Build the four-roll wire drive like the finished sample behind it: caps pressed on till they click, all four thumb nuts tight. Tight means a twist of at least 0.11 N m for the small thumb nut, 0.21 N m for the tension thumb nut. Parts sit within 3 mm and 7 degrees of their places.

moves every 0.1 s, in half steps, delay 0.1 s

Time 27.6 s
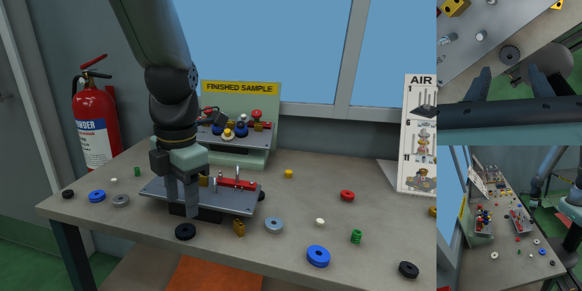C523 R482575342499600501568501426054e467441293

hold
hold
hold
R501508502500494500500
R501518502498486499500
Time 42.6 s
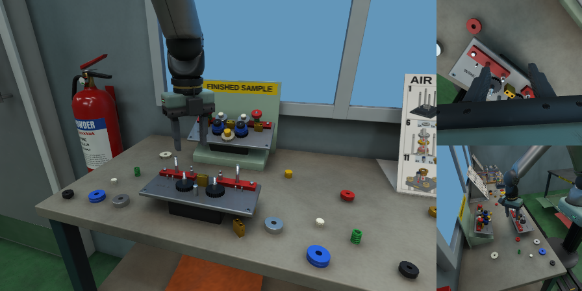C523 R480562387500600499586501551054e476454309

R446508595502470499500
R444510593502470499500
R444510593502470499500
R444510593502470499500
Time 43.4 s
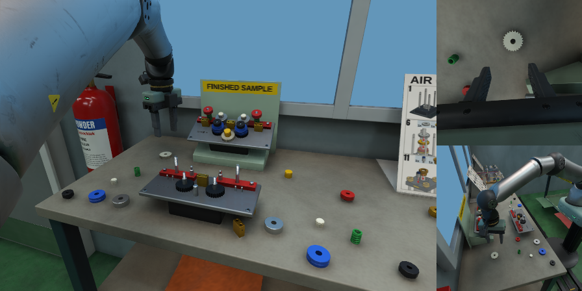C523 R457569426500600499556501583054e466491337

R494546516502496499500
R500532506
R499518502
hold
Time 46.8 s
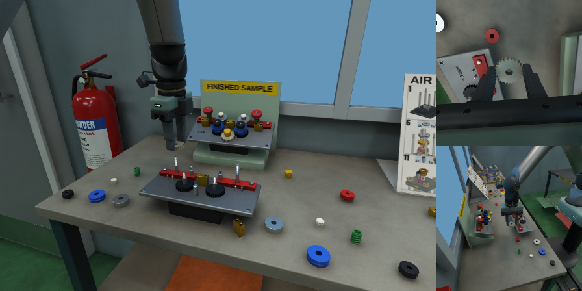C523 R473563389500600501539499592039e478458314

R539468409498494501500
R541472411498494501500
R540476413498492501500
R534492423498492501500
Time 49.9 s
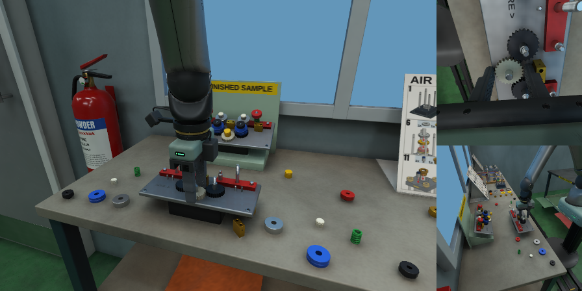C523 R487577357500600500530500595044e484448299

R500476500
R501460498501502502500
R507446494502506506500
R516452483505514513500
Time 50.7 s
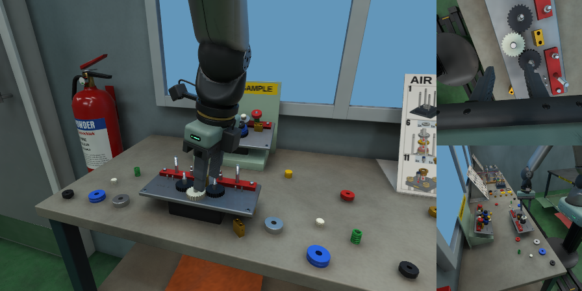C523 R495566350482598512552499586028e489442285

R549522458525542531500e577510445
R548522461526540528500e583518439
R546524463525538525500e598532425
R547528467524534521500e609546410
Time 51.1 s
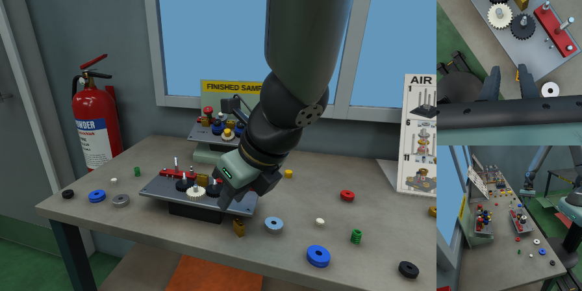C523 R505571341469587537576500565026e507444273

R539532473522528515500e608562408
R528534480517522510500
R515528488510512506500
R507520494505504503500
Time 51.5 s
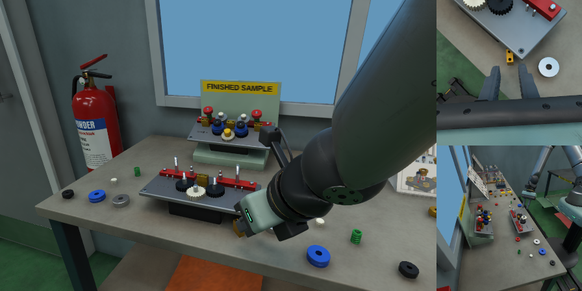C523 R513578336469577555587500549026e529456254

R502510499
hold
hold
R496510507
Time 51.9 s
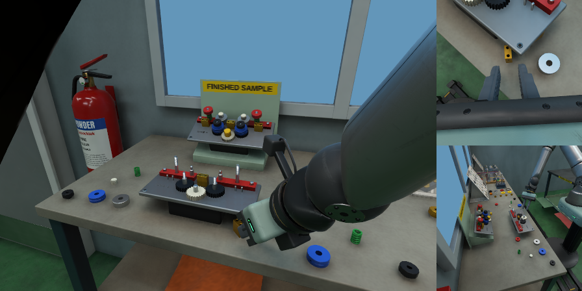C523 R513580336469576557588500548026e534461250

R491520515
R489528521
R488530524
R489526519
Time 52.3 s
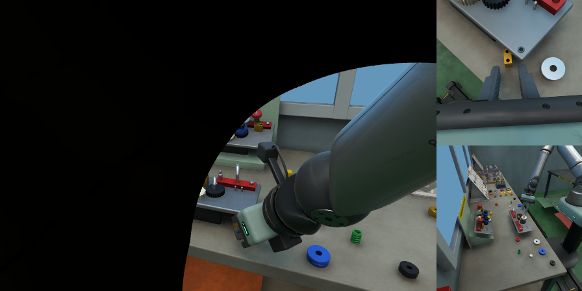C523 R511585339469576557588500548026e539467252

R493516512
R497506505
hold
R500500500
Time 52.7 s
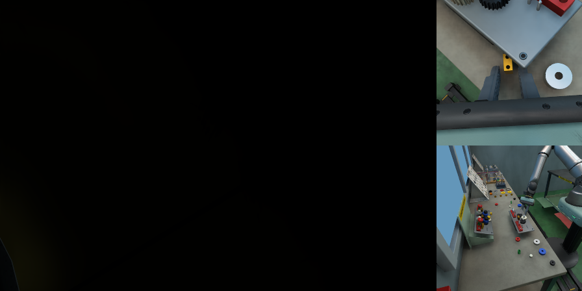C523 R510588341469576557588500548026e543473253

R500500500499500498481
hold
hold
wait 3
R500498494
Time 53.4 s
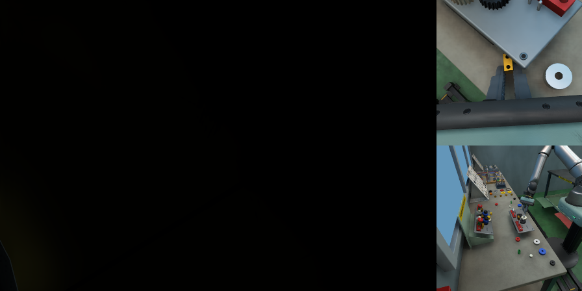C523 R510588341469577556588499548012e543473253

R502494485
R502496477
R501500473
R501502481
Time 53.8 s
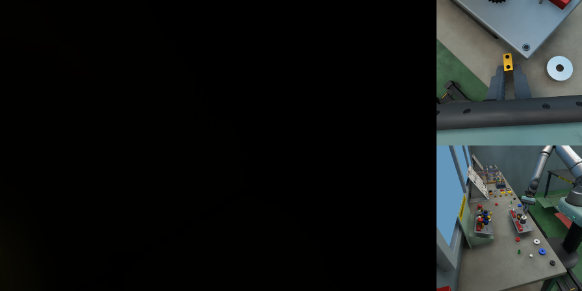C523 R510587338470577556588499548012e542471251

R501504489
hold
hold
hold
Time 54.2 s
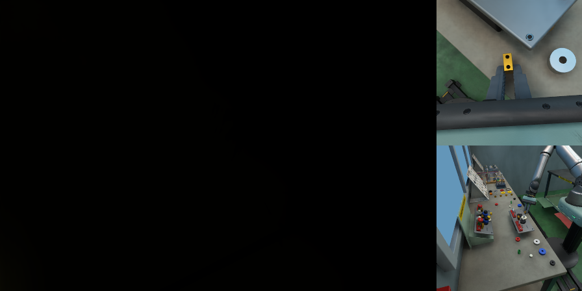C523 R510588336469577556588499548012e543472248

R500500500500500500514
R500500500500500500508
hold
hold
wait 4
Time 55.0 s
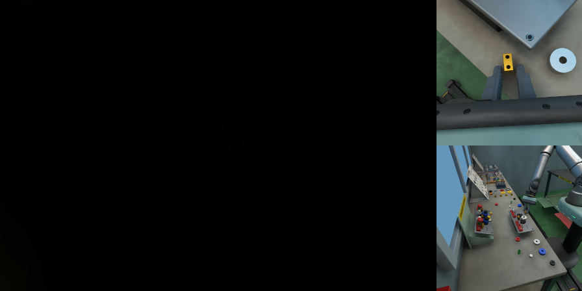C523 R510588336469577556588499548020e543472248

R500498500
R500488500
R500478500498500501500
R500468500488500495500
R498462501479498489500
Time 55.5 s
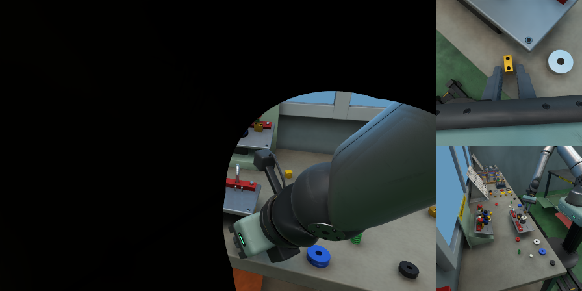C523 R510585335469577556588500548020e540468249

R496470501474498486500
R501482502471500485500
R501488502471500483500e388450585
R501490502468498481500e400466569
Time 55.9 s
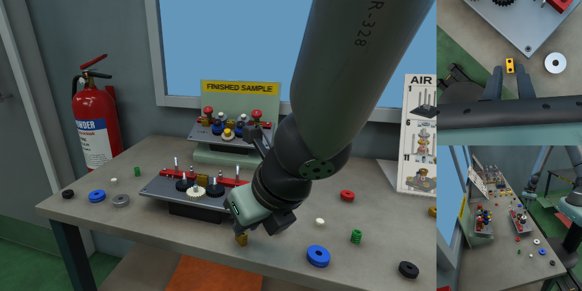C523 R510579335477589540587500549020e514448270

R502492499469498483500e409480563
R502492499469500483500e419488554
R499490498468500481500e430494547
R502492499471498483500e439498543
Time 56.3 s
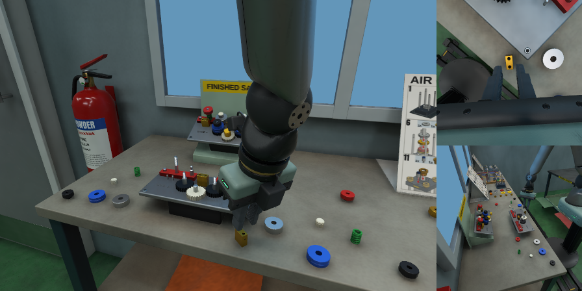C523 R510577335489598519587500550020e495443283

R502494501478498485500
R502496499485500489500
R502498499490500494500
R500500500
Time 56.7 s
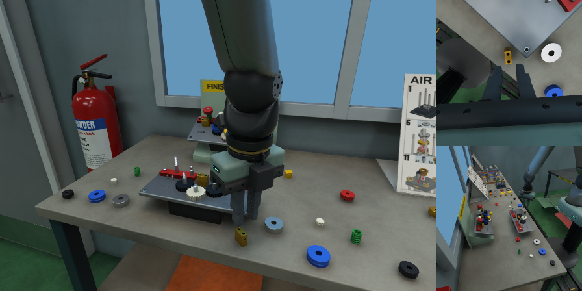C523 R511575336500600502587499550020e484442290

hold
hold
hold
hold
hold
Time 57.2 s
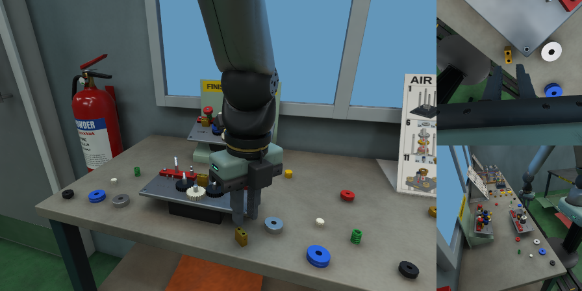C523 R511575336501600500586500550020e483443290

R499502498
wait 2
R500502500
R500512500
R500524500
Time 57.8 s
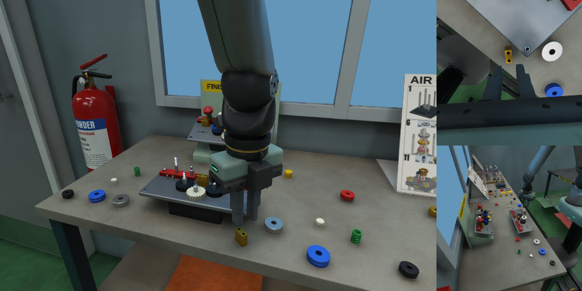C523 R511576335501600500586500550020e484443291

R499536498
R499542498501500502500
R500534500
R502520499
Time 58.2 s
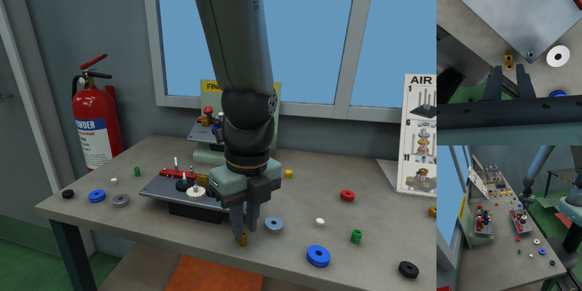C523 R510583335500600500586500550020e487446295

R500510500
hold
hold
R500498500500498500487
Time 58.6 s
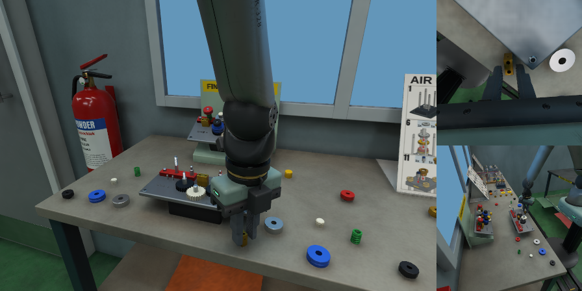C523 R511586335500600500586500550020e488448297

hold
hold
hold
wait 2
R500486500
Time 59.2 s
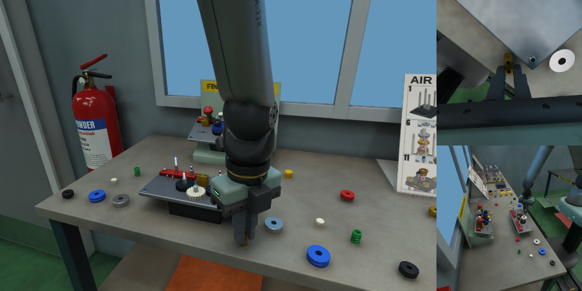C523 R511586335500600500586500551012e488448297

R500468500
R498444501500502500500
R497428503500508500500
R485434512500526500500
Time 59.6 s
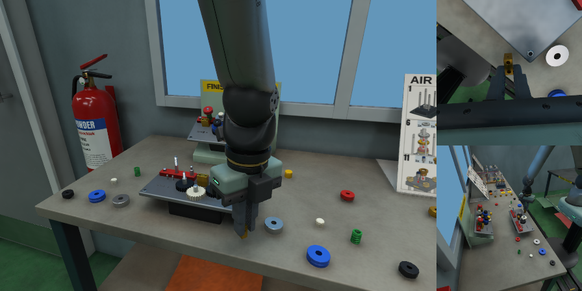C523 R510579335500600500586500551012e485444292

R472450526500544500500
R464470536500558500500
R458482538500568500500
R457488540500572500500
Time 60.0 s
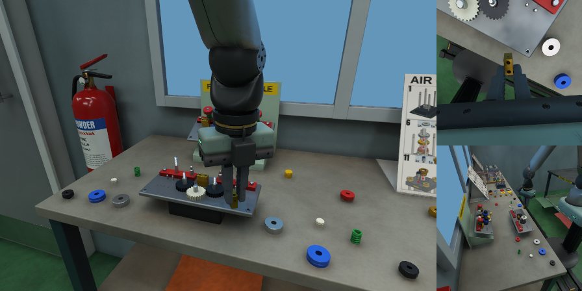C523 R505567340500600500598500522012e477440287

R457490540500572500500
R457492542501570502500
R457492540501570502500
R457490540500572500500
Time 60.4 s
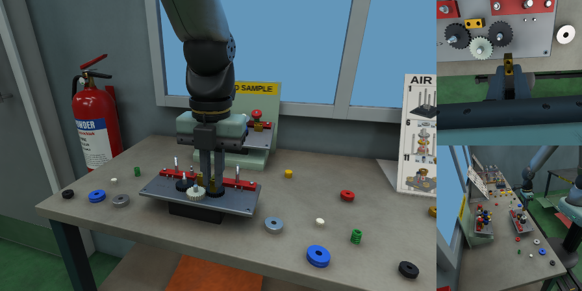C523 R495565349500600500594500467012e470441291

R455490541500572500500
R457492540500572500500
R457490540502572499500
R457490540502570499500
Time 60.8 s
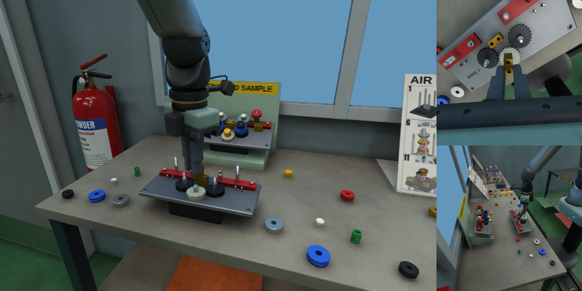C523 R485563358500600500563500422012e462443295

R457490540501570502500e456514520
R459492540501570502500e456516520
R458492538500568500500
R465496532500558500500
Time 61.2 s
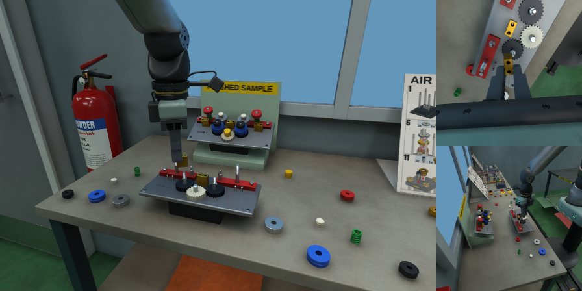C523 R476561367500600500513500401012e453446299

R470500526500548500500
R480504520500534500500
R487508512502522499500
R493510506502512499500
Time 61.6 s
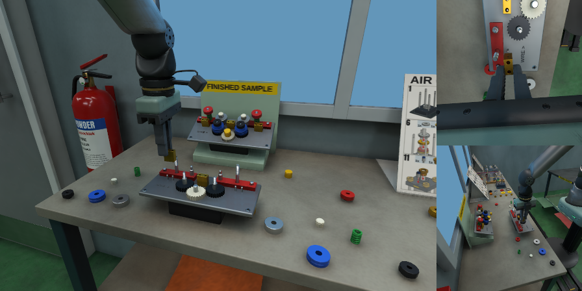C523 R469560373500600500476500403012e447449302

R499508502500504500500
hold
hold
hold
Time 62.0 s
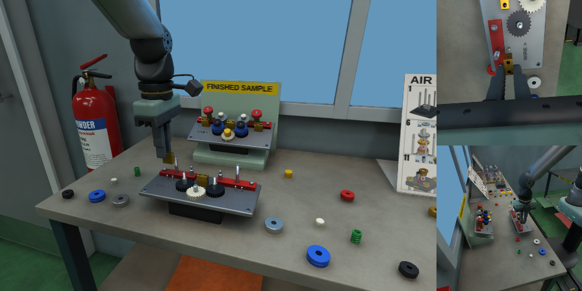C523 R468562374500600501471501404012e446450304

R500508500
R500518500
R500530500
R499536498500502500500
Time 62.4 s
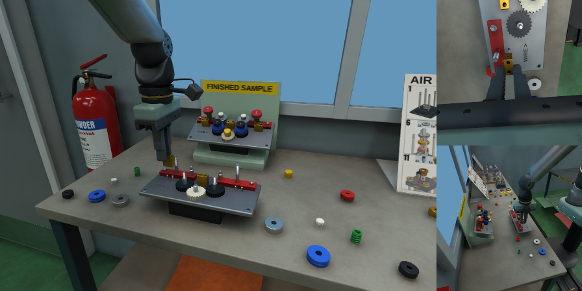C523 R468565374500600500471501404012e446451304

R499532498
R500524500
R500520500
R500514500
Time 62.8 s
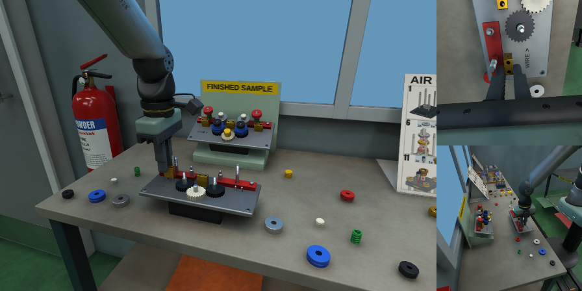C523 R468572374500600500470500405012e445454308

R500508500
hold
hold
hold
R500500500498500501515
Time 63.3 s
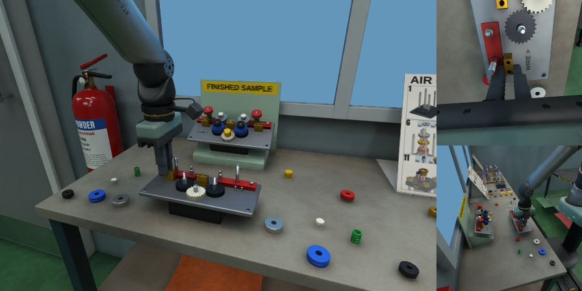C523 R468573374500600500470501405012e445455309

R500500500498500501506
R500500500
hold
R498492501
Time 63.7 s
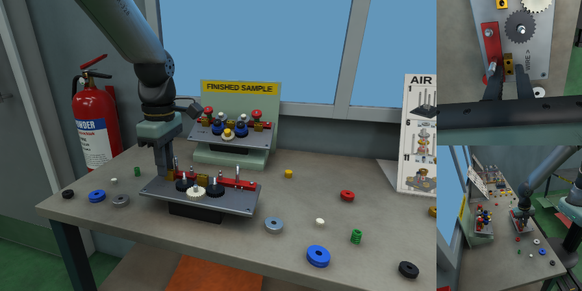C523 R468573374500600500470500405018e445455309

R499476502
R488470511500496500500
R472478526500492500500
R452496546500486500500
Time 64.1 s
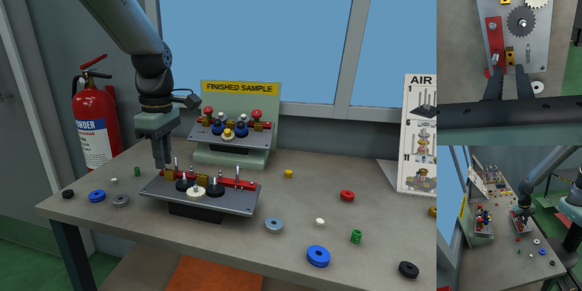C523 R466568376500600500472500404018e445454308

R437518560500482500500
R431534568500480500512
R431536568500480500500
R438530557500482500500
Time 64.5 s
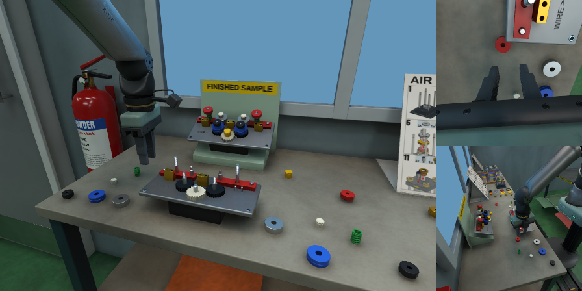C523 R452573389500600499486499401030e440461314

R448524548502486501500
R461518535502490501500
R477512523500494500500
R488506511
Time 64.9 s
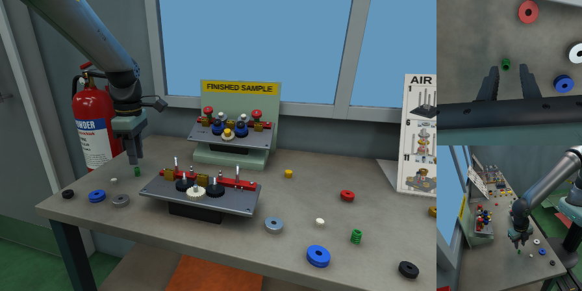C523 R442578398500600500495500400030e436471321

R495502503
hold
R500500500
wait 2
R500512500
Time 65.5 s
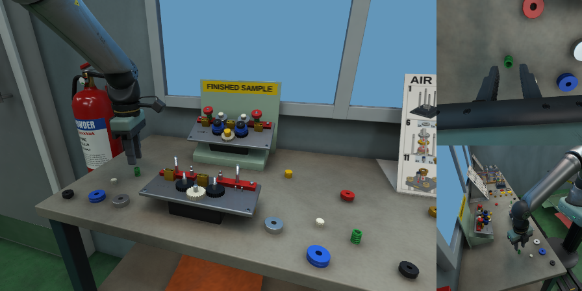C523 R441578399500600499496499400030e436473322

R501524502
R501534502
R501536502502498501500
R500530500
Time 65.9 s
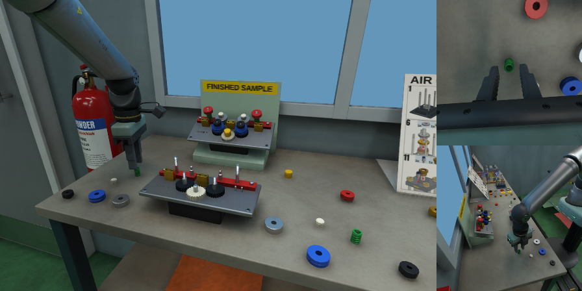C523 R441583399500600499496499400030e436475324

R502520499500500500500
hold
hold
R500498500500500500481
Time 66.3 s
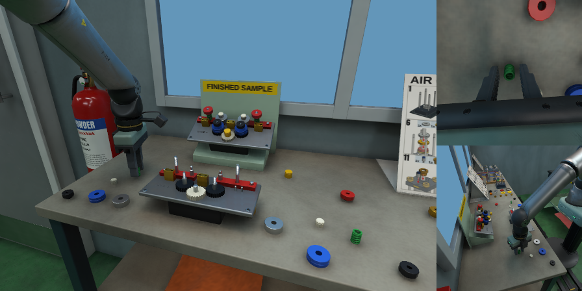C523 R441588399500600500497500400030e436477325

R500500500
hold
hold
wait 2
R503488497500498500500
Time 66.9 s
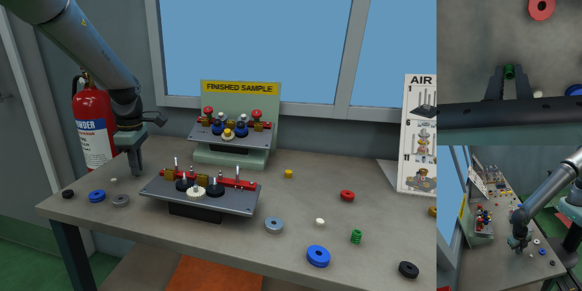C523 R441587399500600500496500400015e436477325

R509472494500492500500
R525452483500476500500
R542440471500462500500
R554436461500452500500
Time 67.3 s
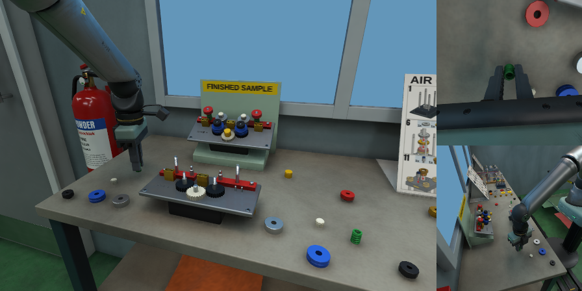C523 R444582398500600500506500400015e438472323

R560438460498446501500
R562440459498444501500
R561440457500444500500
R559442458500446500500
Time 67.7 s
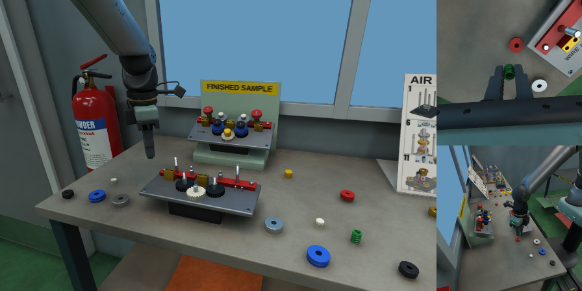C523 R457568389499600500544500410015e448459314

R558446460498448499500
R549456467498454499500
R539468473500462500500
R528482480500474500500
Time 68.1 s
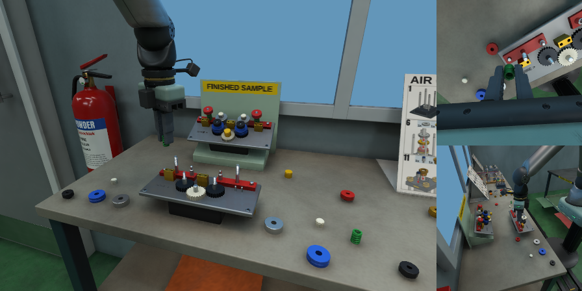C523 R469556380500600500575500434015e458449304

R519494487500484500500
R509502496500492500500
R504504499
hold
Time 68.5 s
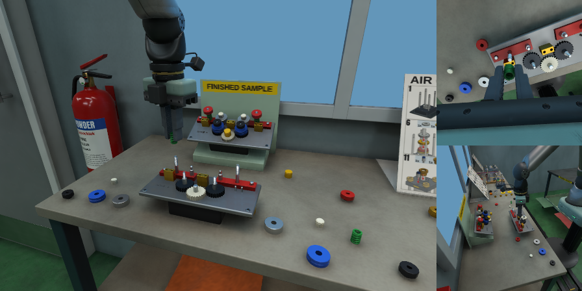C523 R474554377500600500584500446015e461447302

hold
hold
R500514500500498500500
R500528500
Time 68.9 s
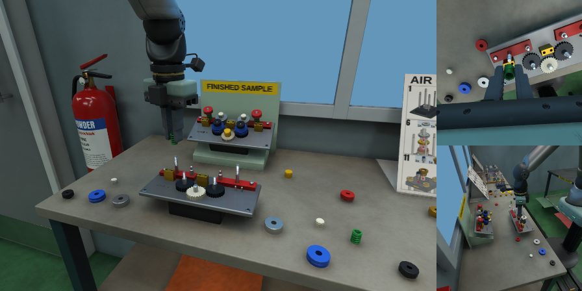C523 R474554377500600500584500446015e461447302

R500536500
R499538498
R499538498
R500534500
